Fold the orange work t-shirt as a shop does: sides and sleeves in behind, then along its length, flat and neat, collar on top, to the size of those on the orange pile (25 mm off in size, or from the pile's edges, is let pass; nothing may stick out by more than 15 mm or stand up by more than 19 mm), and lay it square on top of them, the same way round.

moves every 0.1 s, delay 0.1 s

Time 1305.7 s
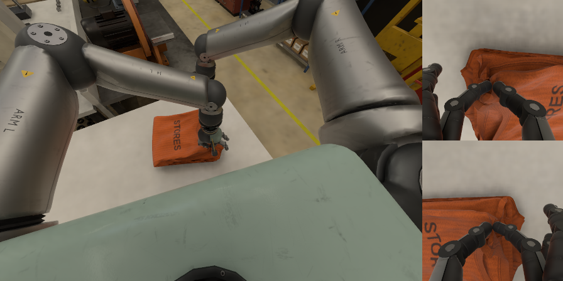C564 R494644370494600506599505512000t500490646i523577645m500507648r477584643e558535340 L499645315496600499401496489000t500509646i523423645m500491649r477413641e437538307

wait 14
L500499498
R501499498 L502499498
R503499499 L504500499
R505500500 L506500499
R506500500500500499500 L507500499
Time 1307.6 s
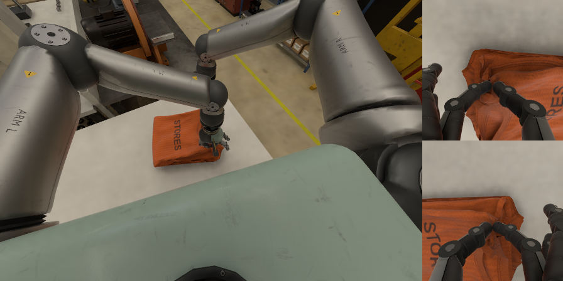C564 R495644370494600506599505512000t500490646i523577645m500507648r477584643e559535340 L500645315496600499401496489000t500509646i523423645m500491649r477413641e439539308

R507500500 L507500499
R506500500 L507500499
R506500499 L507500499
R506500499501500499500 L507500499
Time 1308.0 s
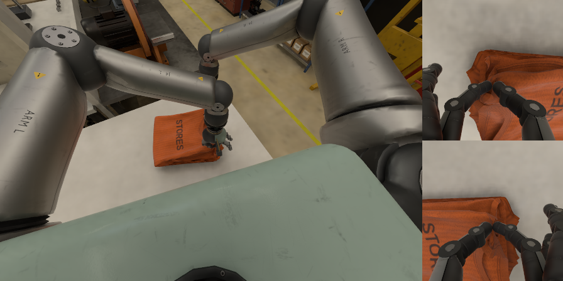C564 R498645370495600506599505512000t500490646i523577645m500507648r477584643e561535340 L504645316496600499401496489000t500509646i523423645m500491649r477413641e442540308

R505500500 L506500499
R504500500 L504500499
R502499499 L502500499
hold
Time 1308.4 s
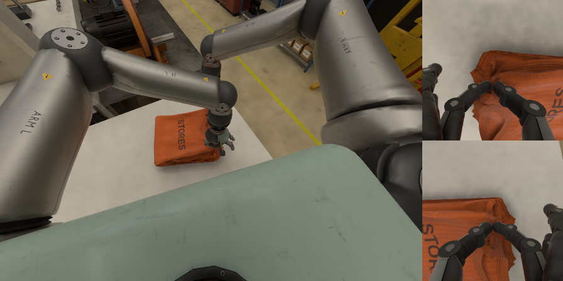C564 R500645371495600507599504512000t500490646i523577645m500507648r477584643e562535340 L506645316496600499401496489000t500509646i523423645m500491649r477413641e444540308

hold
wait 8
R500503499 L501502498
R501506499500500499500 L502506498501500499500
R502509499 L502509499
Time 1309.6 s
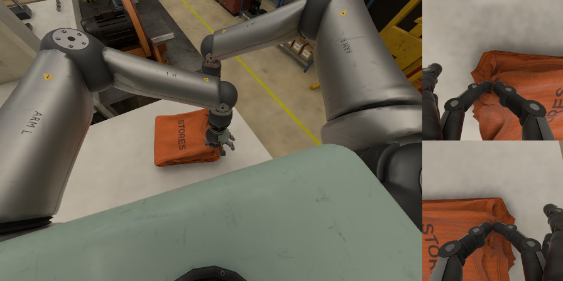C564 R500645371495600507599504512000t500490646i523577645m500507648r477585643e562535340 L506646316496600499401496489000t500509646i523423645m500491649r477413641e444541308

R502510499 L502510499
R502511500500501499500 L502511498500500499500
R502511500 L502512498
R501512498500500498500 L501512499500500498500e499507501
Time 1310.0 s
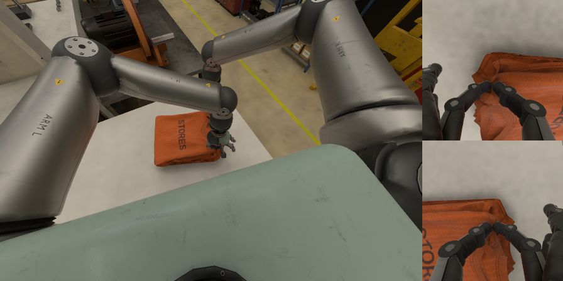C564 R501650371497600507599502511000t500490646i523577645m500507648r477585643e561538340 L507651315497600500401497489000t500509646i523423645m500491649r477413641e445544308

R501512498501500497500 L502512499501500497500e498506501
R500511499501500497500 L501511499501500497500
R500510499 L501510498500500497500t500483492
R500509499501500498500 L500509499
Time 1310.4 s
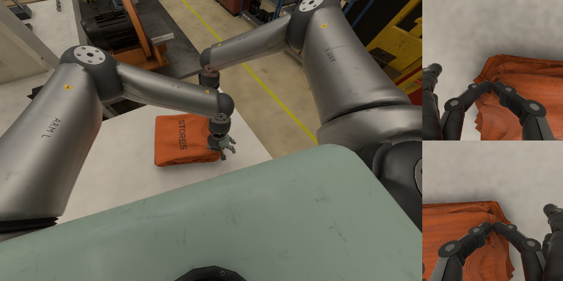C564 R502656371500600507599499511000t500490646i523577645m500507648r477585643e557541341 L508656315501600500401501489000t500509646i523423645m500491649r477413641e445547308

R501508499 L500508499501500498500
R500504498500500499500 L500504499
hold
hold
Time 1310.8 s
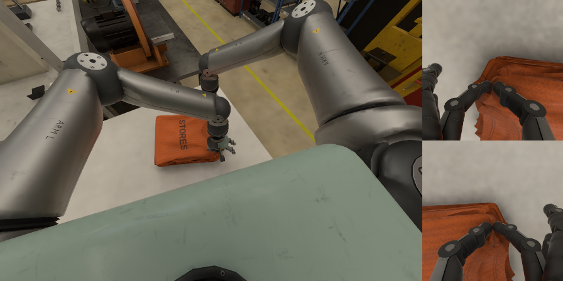C564 R502659371502600507599497511000t500490646i523577645m500507648r477585643e555543341 L508660316503600501401503489000t500509646i523423645m500491649r477413641e444550308

hold
R500499499
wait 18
R501499499r500503498 L501500499i500499500
R502499499t500511494i500506497m500484491r500507496 L503500499t500489494i500494497m500518490r500497498
R503499499t500499497i500516491m500498496r500514490 L504499499t500501497i500484491m500503495r500493495
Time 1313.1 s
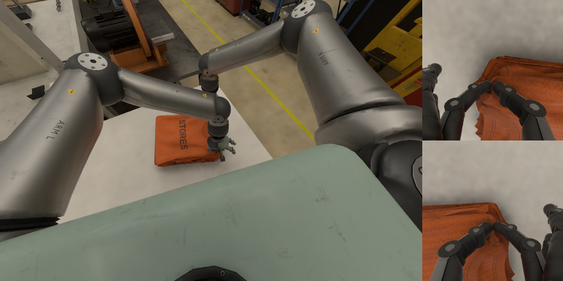C564 R502659371502600507599497511000t500490646i523577645m500507648r477585643e556543341 L509660316503600501401503489000t500509646i523422645m500491649r477412641e444550308

R503499499t500491499i500518489m500510499r500512492 L503499499t500510499i500482489m500492498r500486489
R503498499t500489500i500518488m500512500 L503499499t500512499i500486491m500489498
R502498499t500489500i500513491m500512501r500504496 L502498499t500512500i500489492m500488500
R502498499t500494500i500507495m500506500r500504497 L502498499t500506500i500492494m500494500r500496496
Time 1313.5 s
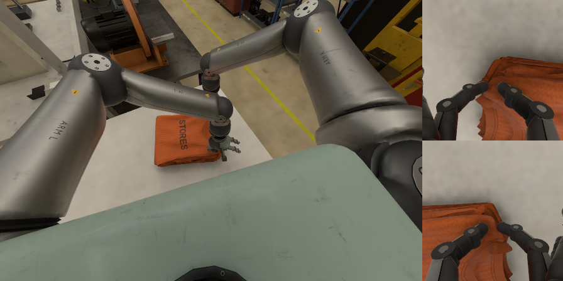C564 R503659371502600507599497511015t500483645i523597633m500516646r477596635e557543341 L511660316503600501401503489015t500517645i523405635m500484646r477400632e445550308

R502498498i500503497m500502500 L502498499t500502500r500498498
hold
Rr500504497
Ri500504496r500504496
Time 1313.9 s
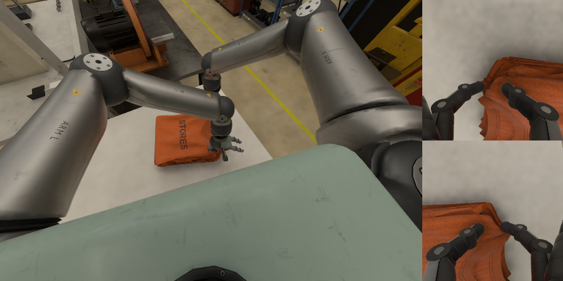C564 R504659371502600507599497511023t500479645i523600632m500520647r477598633e558543341 L511659316503600501401503489023t500521645i523398629m500480646r477398629e446550308

Ri500504496r500504496
R500499499
hold
hold
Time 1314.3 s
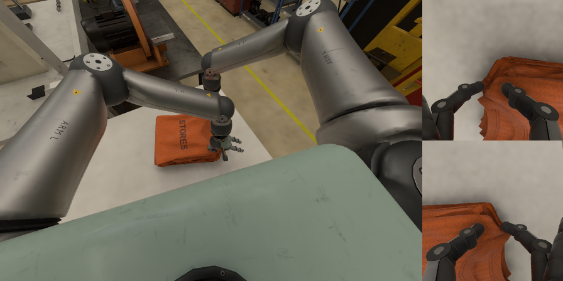C564 R504659371502600507599497511023t500479645i523599632m500520647r477602629e558543341 L511659316503600501401503489023t500521645i523398629m500480646r477398629e446550308

hold
Ri500504496
R499496499 L499494499
R498493499 L498485498500500499500
R498490498500500499500i500504496 L497478498
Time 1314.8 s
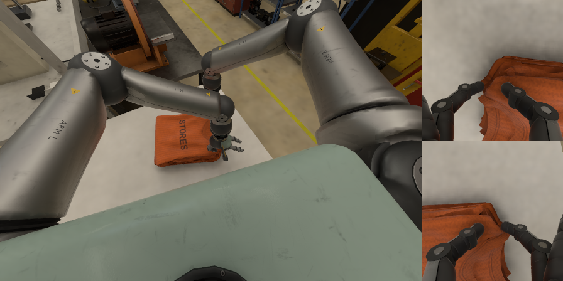C564 R504658371502600507599497511023t500479645i523598633m500520647r477603629e558542341 L511657316504600501401504489023t500521645i523398629m500480646r477398629e445548308

R498488498 L496476498500500499500
R498487499 L493475497500500499500
R499488499501500499500i500504496 L488475496500500498500
R499486498 L482474495e477480497
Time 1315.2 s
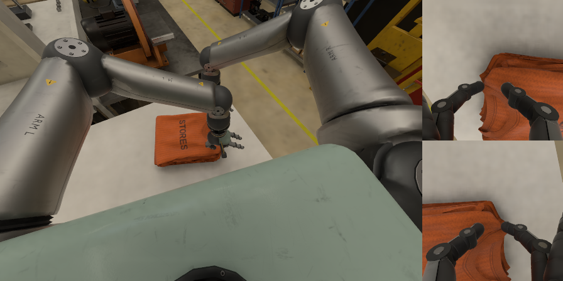C564 R504653371503600507599496511023t500479645i523598633m500520647r477603629e558540341 L509647315505600501401505489023t500521645i523398629m500480646r477398629e441544308

R499485498e497490499 L475475494500500499500
R500485498 L470478493500500499500
R502485498i500504496 L468482493500500498500
R504486498 L466485493
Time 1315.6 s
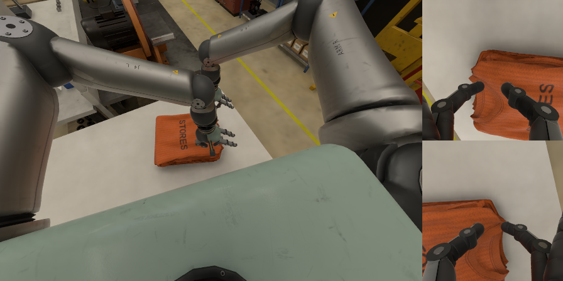C564 R504647371504600508599495512023t500479645i523598633m500520647r477603629e559534340 L497637313508600501401508489023t500521645i523398629m500480646r477398629e424535305

R506485499i500506494 L466489493500500499500
R507485498499500501500 L467492493500500499500
R507485498 L467494494
R507485498i500504496 L467495494500500499500
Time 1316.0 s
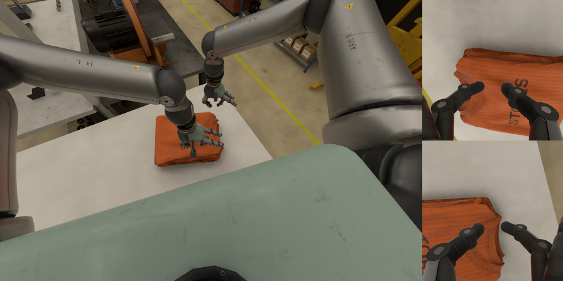C564 R507641371503600507599496511023t500479645i523599632m500520647r477603629e562531339 L484633311510599502401510489023t500521645i523398629m500480646r477398629e412532301

R507485497 L466495493e467495482
R507485497500500501500 L465495493e467494480
R506486497499500501500 L465495494500500499500e469497478
R507488497498500501500 L467497494e468498477
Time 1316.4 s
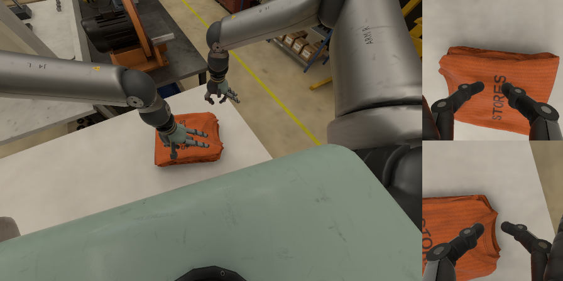C563 R510635370502600507599497511023t500479645i523599633m500520647r477603629e568527338 L469631309511599502401512489023t500521645i523398629m500480646r477398629e398530293

R506487497i500504496 L467497495
R506489497499500501500 L469498495500500499500
R506489497499500501500 L470498495
R506490497 L472499495
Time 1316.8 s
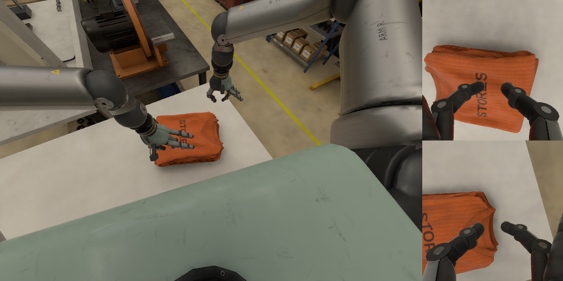C564 R513631370500600505599499511023t500479645i523598633m500520647r477603629e572525337 L455630307513599502402514489023t500521645i523398629m500480646r477398629e384530283

R505491497499500500500i500504496 L474499496
R504493497 L481499497500500500500
hold
L499499499
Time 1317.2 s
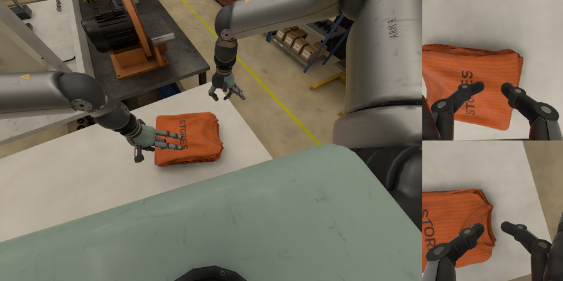C563 R514627369500600504599499511023t500479645i523598633m500520647r477603629e575523336 L446630306514599502402514489023t500521645i523398629m500480646r477398629e376531274

Ri500504496
hold
hold
R500499499
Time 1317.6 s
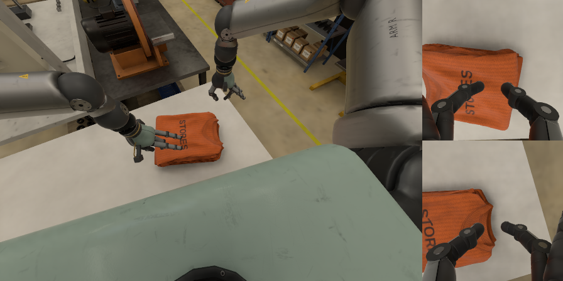C563 R514628369500600504599499511023t500479645i523598633m500520647r477603629e574523336 L446630306514599502402514489023t500521645i523398629m500480646r477398629e376531274

Ri500504496 L501499499
hold
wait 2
Ri500504496 L501504494501501501500
L501508489501502501500
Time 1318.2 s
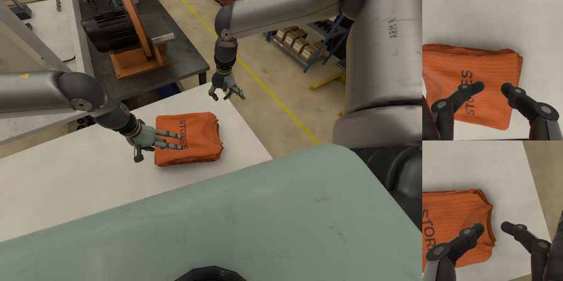C563 R514628369500600504599499512023t500479645i523597634m500520647r477603629e574523336 L446630306514599502402514489023t500521645i523398629m500480646r477398629e376531274

L502511487501503502500e502503504
L502513487501504502500e502504505
Ri500504497 L502515486502505502500
L501516486502504503500
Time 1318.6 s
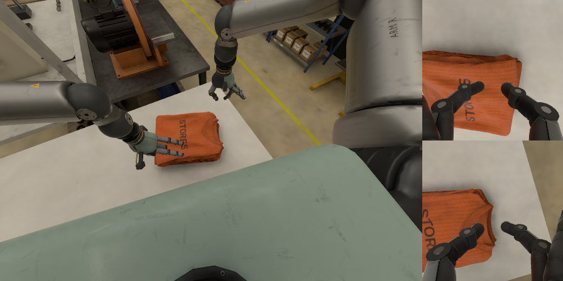C563 R514627369500600504599499512023t500479645i523597634m500520647r477603629e575523336 L446635301511599502401511494023t500521645i523398629m500480646r477398629e377532275

L501517486502504503500
Ri500504496 L502518487502505503500
L502519488502505503500
Ri500504497 L502520489501504503500
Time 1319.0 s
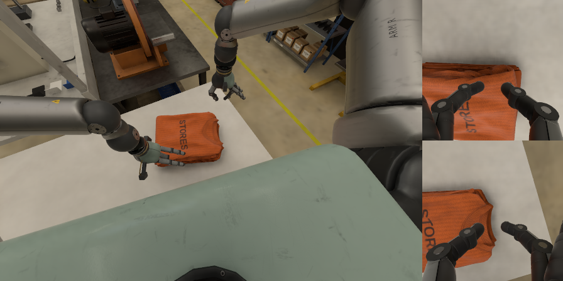C563 R514628369500600504599499512023t500479645i523600632m500520647r477603629e574523336 L447643296507600505400507501023t500521645i523398629m500480646r477398629e378537278

Ri500502498 L502521490501504503500
Ri500504497 L502521491501504503500e510514512
L502521492501504504500e511514513
Ri500501499 L501520494501503503500e510514510
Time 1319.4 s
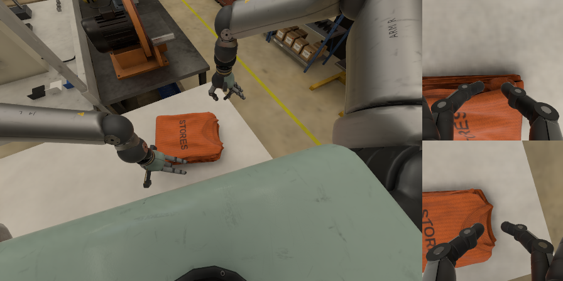C563 R514628369500600504599499512023t500479645i523602630m500520647r477603629e574523336 L447652292503600506400503507023t500521645i523398629m500480646r477398629e382544283

R500500499500500501500 L501519496501502502500
Ri500501499 L500518498
L500514502501501501500
L500513502
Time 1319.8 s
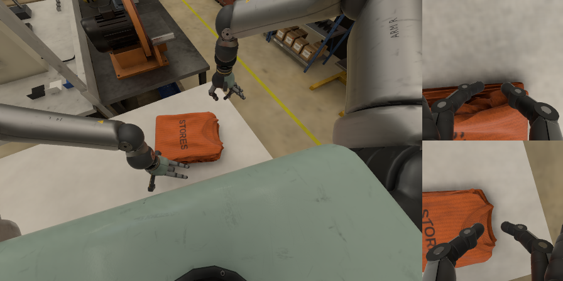C564 R514627369499600504599500511023t500479645i523601631m500520647r477603629e575523336 L447660291500600507401499511023t500521645i523398629m500480646r477398629e385550286

L500507501
hold
hold
hold
L500499501
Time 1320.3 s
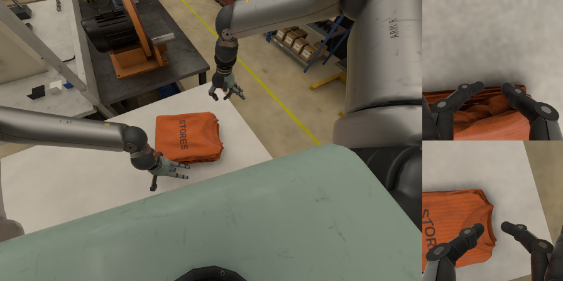C563 R514628369499600504599500511023t500479645i523601631m500520647r477603629e575523336 L447664291499600507401498511023t500521645i523398629m500480646r477398629e386552286

L500499503
L499499504
L499499505
L500499506
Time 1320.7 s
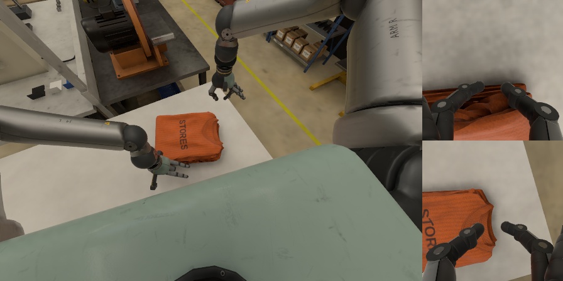C563 R514628369499600504599500511023t500479645i523601631m500520647r477603629e575523336 L447664293499600507401498511023t500521645i523398629m500480646r477398629e386552286

L500499506
L499499506
L499499506
L500500506
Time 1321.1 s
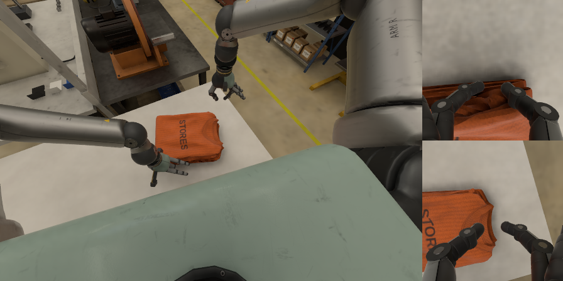C563 R514628369499600504599500511023t500479645i523601631m500520647r477603629e575523336 L447664296499600507401498511023t500521645i523398629m500480646r477398629e386552286

L500500506
L499499506
L499499505
L500499504
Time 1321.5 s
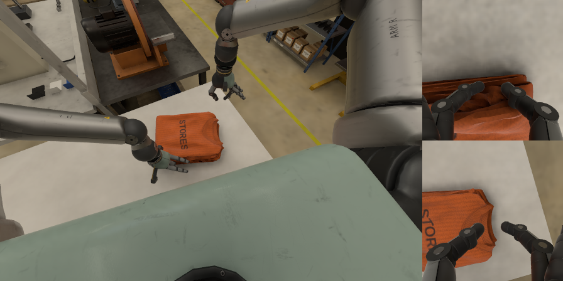C563 R514628369499600504599500511023t500479645i523601631m500520647r477603629e575523336 L446664299499600507401498511023t500521645i523398629m500480646r477398629e386551287

L500499503
hold
L500500500
hold
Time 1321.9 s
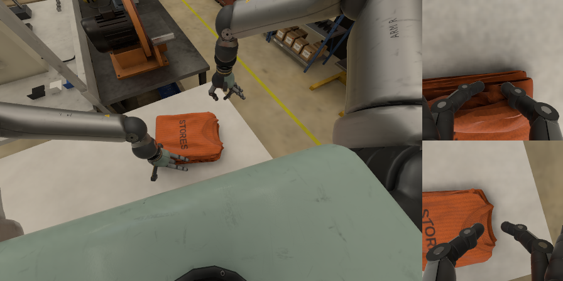C563 R514627369499600504599500511023t500479645i523601631m500520647r477603629e575523336 L446664300499600507401498511023t500521645i523398629m500480646r477398629e386551287

Lt500499500
L500499498
L501499493
L501498487e500498500
L501498484
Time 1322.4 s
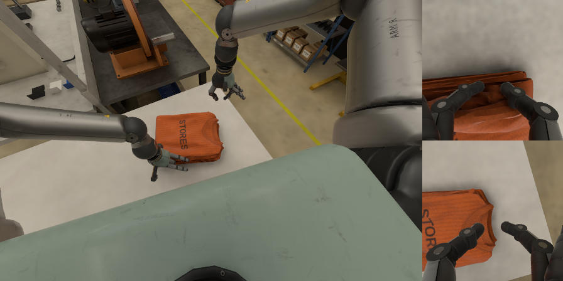C563 R514628369499600504599500511023t500479645i523601631m500520647r477603629e575523336 L446664300499600507401498511022t500520645i523398629m500480646r477398629e386551287

L501496485
L500495487500499499500
L498493491499498499500
L496488493499497498500
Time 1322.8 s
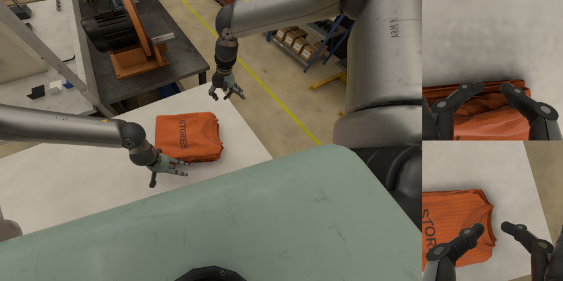C563 R514627369499600504599500511023t500479645i523601631m500520647r477603629e575523336 L447662294500600507401499511022t500520645i523398629m500480646r477398629e385550286

L496483495499496497500
L495480495499496497500
L495479495499496497500
L495480497499496497500
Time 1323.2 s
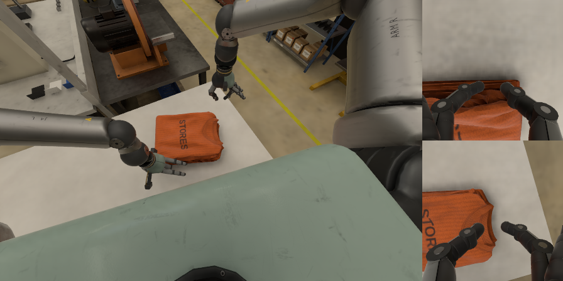C563 R514627369499600504599500511023t500479645i523601631m500520647r477603629e575523336 L445656292503600506400503505022t500520645i523398629m500480646r477398629e380546281

L495482498498496498500
L494482500498495498500e491485488
L493483501498496498500
L493484502499496498500
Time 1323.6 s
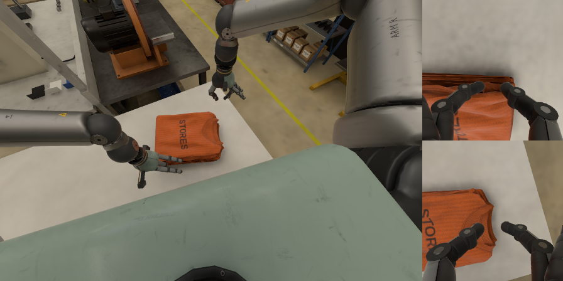C563 R514627369499600504599500511023t500479645i523601631m500520647r477603629e575523336 L443648291507600504400507499022t500520645i523398629m500480646r477398629e375541275

L493485503499496499500
L493485505499496499500
L494487505498496499500
L494488505498497499500
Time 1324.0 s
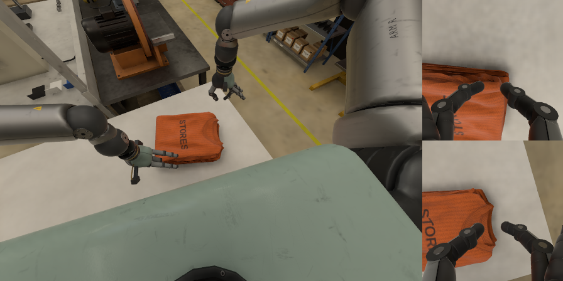C563 R514628369499600504599500512023t500479645i523601631m500520647r477603629e575523336 L440642293509600503401509493022t500520645i523398629m500480646r477398629e372537270

L495490504499498499500
L497494502500499499500
hold
hold
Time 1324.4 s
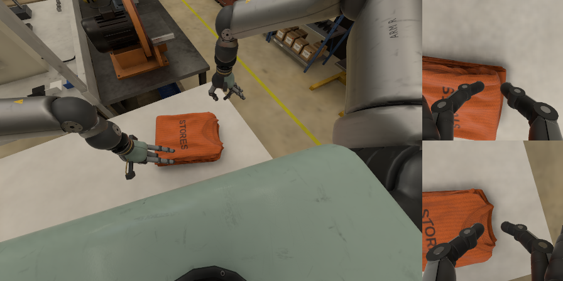C563 R514628369499600504599500511023t500479645i523601631m500520647r477603629e575523336 L437638295510599501401510489022t500520645i523398629m500480646r477398629e370535266

hold
R494502499 L506500502
R487505500500500499500 L512500506500500501500
R483507501 L515502508
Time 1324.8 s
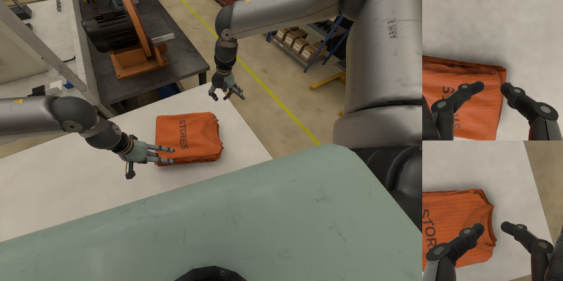C563 R512628369499600504599500512023t500479645i523601631m500520647r477603629e572524337 L439638296510599502401510489022t500520645i523398629m500480646r477398629e372535270

R482509500 L515503509500500502500
R482511500 L516504509e519499523
R482512500500500499500 L517505509500500502500
R482513500 L516506508
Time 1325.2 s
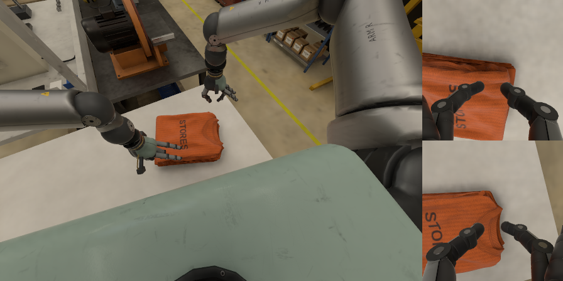C563 R505632370500600504599499511023t500479645i523601631m500520647r477603629e566526338 L445639300508600501401508489022t500520645i523398629m500480646r477398629e378534277

R481514500501500499500 L516508507500500501500
R482516500 L514509507500500502500
R484516500 L512510506500500502500
R487517500500500499500 L511510504
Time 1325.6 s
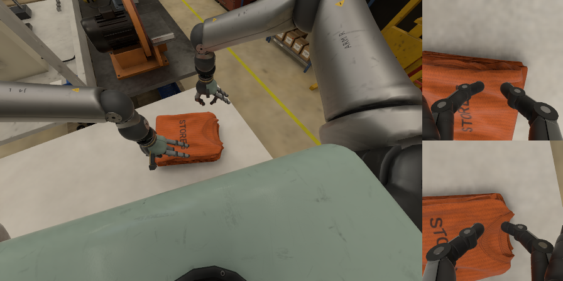C563 R496640371502600504599497512023t500479645i523601631m500520647r477603629e553532340 L452643304505600501401505489022t500520645i523398629m500480646r477398629e387537287

R488517500 L510511503500500501500
R488517500 L508513502
R490518500 L507514501
R492518500 L506515501
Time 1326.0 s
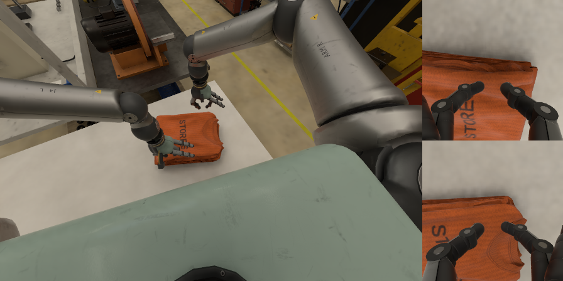C564 R491647371503600503599496512023t500479645i523601631m500520647r477603629e546538340 L455649305503600500401503489022t500520645i523398629m500480646r477398629e392541291

R493518500 L505515501
R495516500 L504514500e507509505
R496515499e489510499 L503513500
R499516499 L502514499
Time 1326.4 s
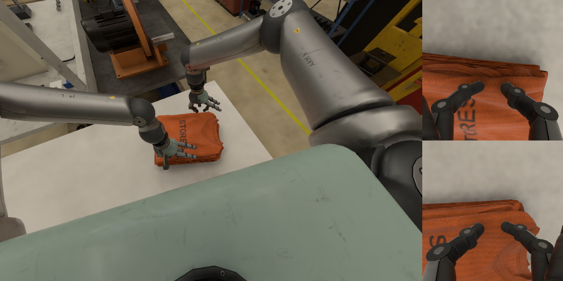C564 R488654371503600503599496512023t500479645i523601631m500520647r477603629e543542340 L457655306503600500401504489022t500520645i523398629m500480646r477398629e394544292

R500517499 L501515499
R501514499 L500513499
R500508499 L500508499t500501500
R501504499 Lt500501500m500500501
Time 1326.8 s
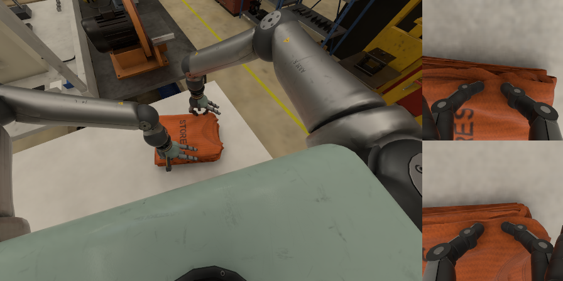C564 R488662372503600504599496512023t500479645i523601631m500520647r477603629e540547339 L457661306504600500401504489022t500520645i523398629m500481646r477398629e395549293

Rt500501500m500499500 Lm500500501
R501500499 L501500499
hold
hold
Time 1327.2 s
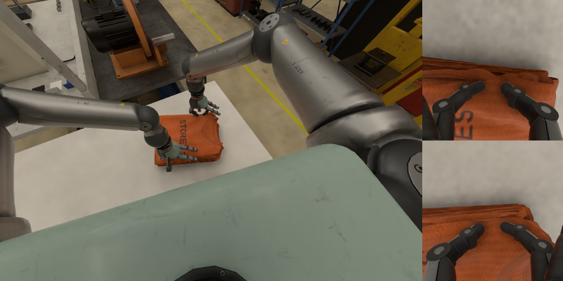C563 R487663372503600504599497512021t500479645i523601631m500519646r477603629e540548340 L457662306504600501401504489021t500520645i523398629m500482646r477398629e395550293

Lm500499501
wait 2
Lt500501501
Rm500501501
R501498499 L501498499
R501493499 L500494499m500498500
R501487499 L500489499t500501500
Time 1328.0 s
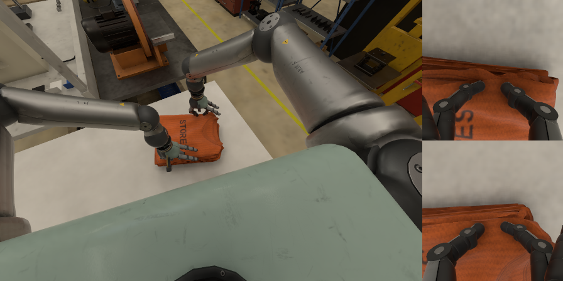C563 R488662372503600504599496512022t500479645i523601631m500519647r477603629e540548339 L458662306504600501401504489021t500521645i523398629m500482647r477398629e395549293

R501483499 L501485499
R500481498 L501484499m500499500
R500480498m500500499 L501483498m500501500
R499479499 L501482499t500499500
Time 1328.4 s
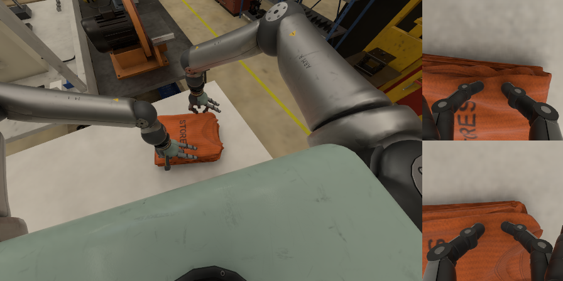C564 R488655371503600504599497512022t500480645i523601631m500519647r477603629e542543340 L458656306504600501401504489024t500521645i523398629m500480647r477398629e394546293

R496480499 L503482499
R494480498 L506482499
R491480496 L508482498
R489480496 L510484497e508487504
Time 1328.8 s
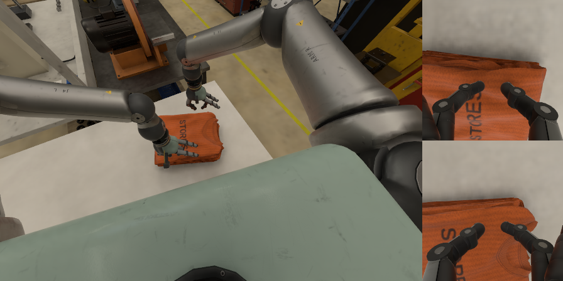C564 R486647371503600504599497512022t500480645i523601631m500519646r477603629e542538339 L459648306504600501401504489022t500521645i523398629m500481647r477398629e394541292

R488481496 L512484498
R487483497 L513485497
R486484497 L513486497
R486486496 L513488497
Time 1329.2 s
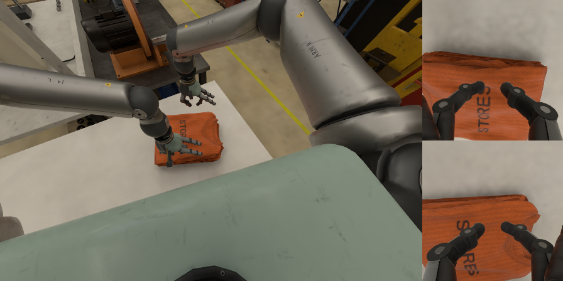C563 R479638370503600504599496512022t500480645i523601631m500519646r477603629e537533338 L465640305504600501401504489022t500520645i523398629m500481647r477398629e398535295

R486487496 L512489498
R489490497 L510491498
R494495498 L506495498
hold
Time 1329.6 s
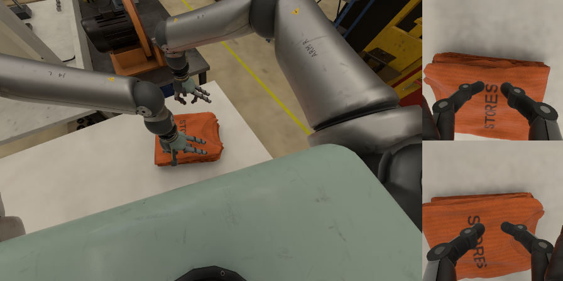C563 R474634369503600504599496512022t500480645i523601631m500519646r477603629e534532337 L469637305504600501401504489022t500520645i523398629m500481647r477398629e401533296

hold
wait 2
L501499499
R502499498
hold
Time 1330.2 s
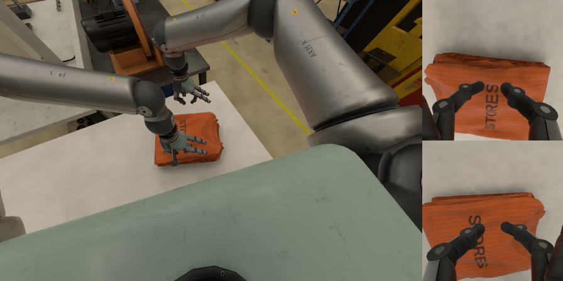C563 R474634369503600504599496512022t500480645i523601631m500519646r477603629e533532337 L469637305504600501401504489022t500520645i523398629m500481647r477398629e402533296

R502499499
hold
hold
R498503499501500500500 L489500499
